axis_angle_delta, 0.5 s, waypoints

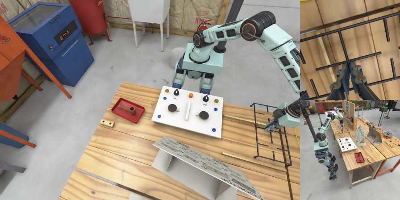R 470 420 948, 0 -1 -100, 100 -1 0, 5. Base. Camera 940 -48 1717, -52 -22 -82, -29 95 -6

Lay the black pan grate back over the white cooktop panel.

position: -0.1 -5.1 6.7; rotation: -0.01 -0.01 -1.00 19.4; gripper: 0.0
base: 0.0 0.0 0.0
